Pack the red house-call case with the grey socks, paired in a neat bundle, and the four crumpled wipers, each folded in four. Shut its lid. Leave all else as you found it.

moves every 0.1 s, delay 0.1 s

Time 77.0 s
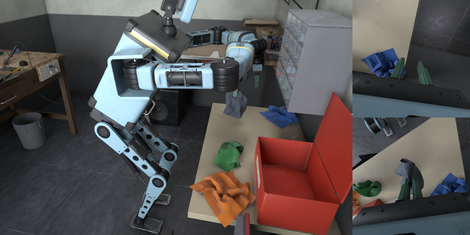C529 R572627531501600500547499588008e543576460 L612637586511599498523499597035e564581652

hold
hold
hold
R501501500
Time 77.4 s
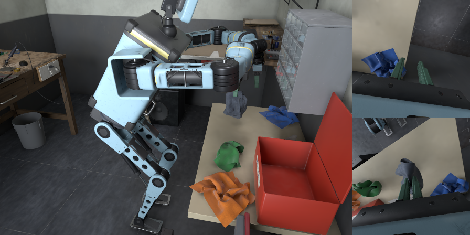C529 R572627531501600500547499589008e543576460 L612637586511599498523499597035e564581652

hold
hold
hold
hold
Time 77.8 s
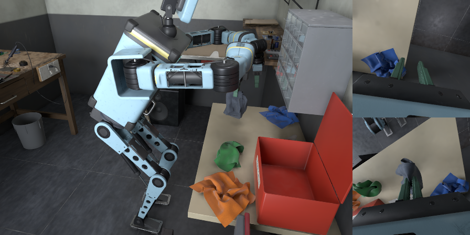C529 R572627531501600500546500589008e543576460 L612637586511599498523499597035e564581652

hold
hold
hold
hold
hold
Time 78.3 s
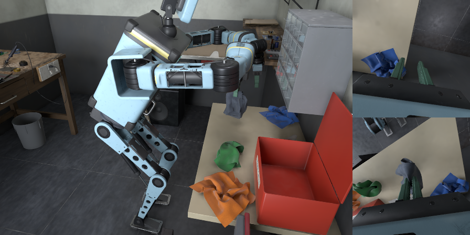C529 R572627531501600500546500589008e543576461 L612637586511599498523499597035e564581652

R500498494500505500500
R500495487500509500500
R499492480500514499500
R499490475501517498500
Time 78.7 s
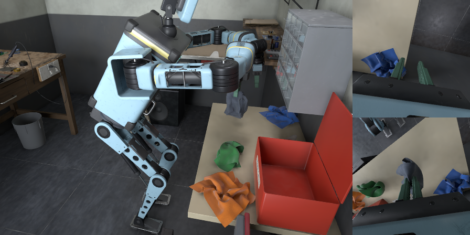C529 R572625526501600500557499582008e541575456 L612637586511599498523499597035e564581652

R499489472501518498500
R499489472500518499500
R499490473500519499500
R498490473501519498500
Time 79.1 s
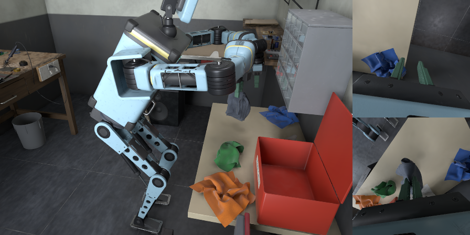C529 R571621514504600500577497564007e535573446 L612637586511599498523499597035e564581652

R498489473501519498500
R499489473500518499500
R499490473500518499500
R499490473500518498500
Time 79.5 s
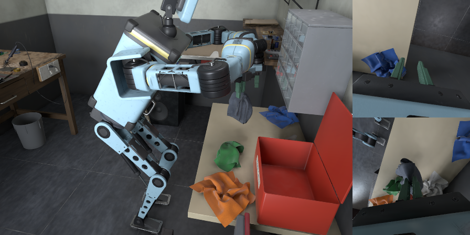C529 R570616503507600500591494541007e529571436 L612637586511599498523499597035e564581652

R498490472500518498500e483492482
R498490472501519498500e481492481
R498491471502519498500
R498493471502518498500
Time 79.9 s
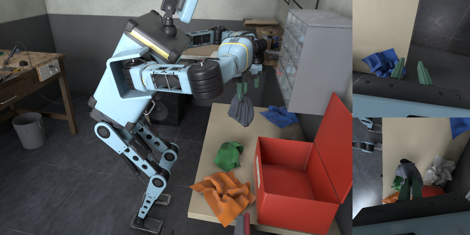C529 R569612490510599499599490514007e521568428 L612637586511599498523499597035e564582652

R498494471502518498500
R498494471502518498500
R498494470502518498500
R498494470501518497500
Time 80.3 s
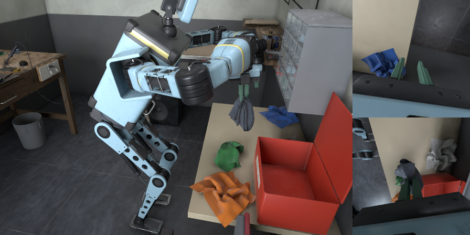C529 R567609478513599499598487487007e512569420 L612637586511599498523499597035e564582652

R498493470501519497500
R498493470502519497500
R498493470502518498500e478500487
R498494470502518498500e479499489
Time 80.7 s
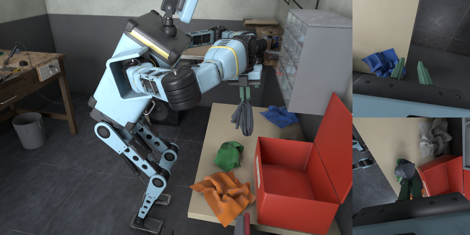C529 R566606464517599498590484460007e503569415 L612637586511599498523499597035e564582652

R498494471502518497500e480501490
R498494471502518497500e479501490
R500494470502518497500
R502495469502518498500
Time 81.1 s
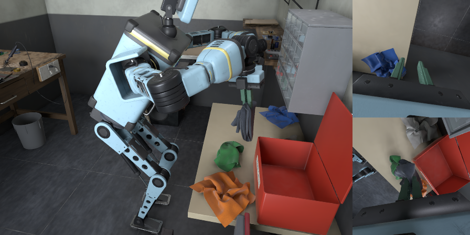C529 R565603452520598496576482437007e494570410 L612637586511599498523499597035e564582652

R507496469502518498500
R512498468503519497500
R515499468503519497500
R515500467502518497500
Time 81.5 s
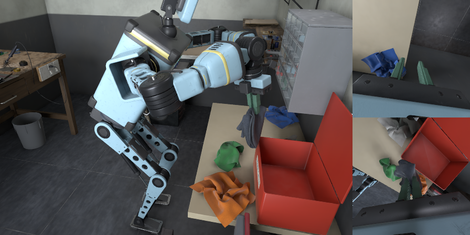C529 R569602438522597495555483418007e491571409 L612637586511599498523499597035e564582652

R515500468502518497500
R515499468503518497500
R515498468503518497500
R515499468502518497500
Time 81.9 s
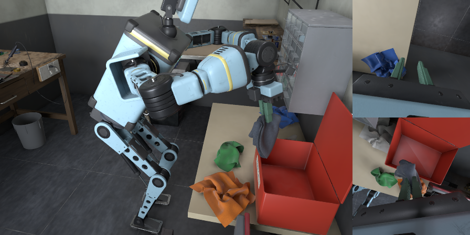C529 R574602424525597493531485406007e491572409 L612637586511599498523499597035e564582652

R515499468502518497500e504497502
R515500467502519497500e506495503
R517503467503518498500
R519508467503517498500
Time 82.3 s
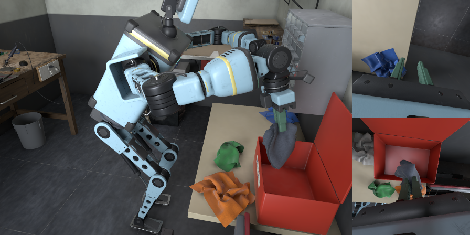C529 R581602410525596490504488401007e494571410 L612637586511599498523499597035e564582652

R522512465503517498500
R522517465504516498500
R519523470503513498500
R514529475502509499500
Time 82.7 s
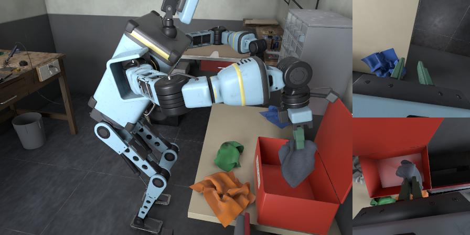C529 R589609395525596490482494402007e502573413 L612637586511599498523499597035e564582652

R508537482501505500500
R503541489
R500535493
R500524495
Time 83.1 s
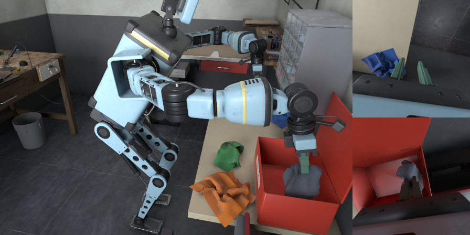C529 R591624389525596489477495403007e503580413 L612637586511599498523499597035e564582652

R500513498500500501500
hold
R501500501500501500500
hold
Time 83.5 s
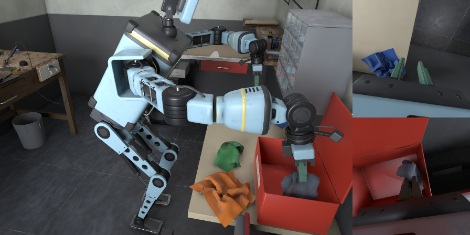C529 R591628389524596489477495403007e503581413 L612637586511599498523499597035e564582652

hold
hold
hold
hold
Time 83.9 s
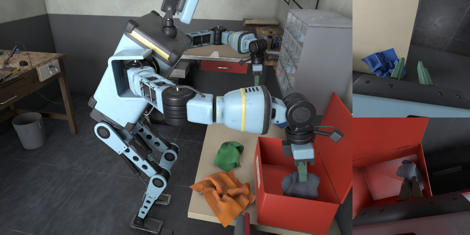C529 R591627389524596489477495403007e503581413 L612637586511599498523499597035e564582652

hold
hold
R500507500
R499514499499500501500
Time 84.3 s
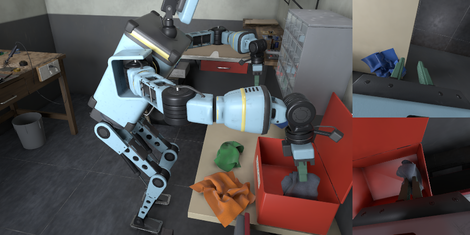C529 R591628389524596489477495403007e503581413 L612637586511599498523499597035e564582652

R499521499498500502500
R499525500498501502500
R501525506497501502500
R502523511495501502500
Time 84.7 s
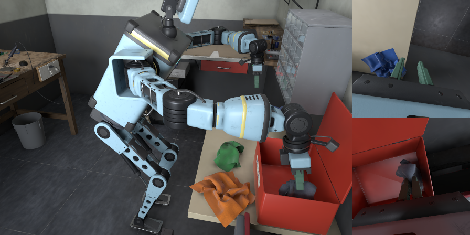C529 R590638389521597486477491403007e504585413 L612637586511599498523499597035e564582652

R504520514494501501500
R503521515494501501500
R504520517494501501500
R504519517494501502500e508502505
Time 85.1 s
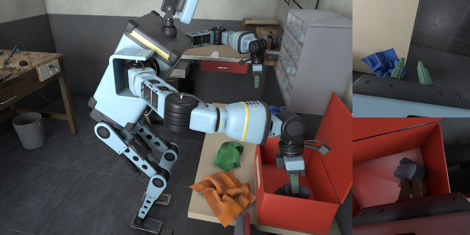C529 R592647396520595477476482405007e505587414 L612637586511599498523499597035e564582652

R504519517493502503500
R504518517492502503500
R504520517491501504500
R504518515490501503500
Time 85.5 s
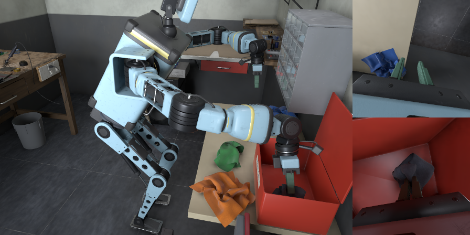C529 R593655403515593466476470408007e510589418 L612637586511599498523499597035e564582652

R503515512491501502500
R502510507494501502500
R501506504
hold
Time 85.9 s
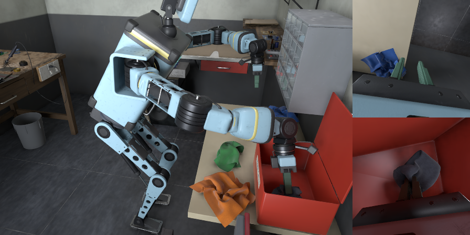C529 R594659407512590457476461411007e514591421 L612637586511599498523499597035e564582652

hold
hold
R501501500499500500500
hold
hold
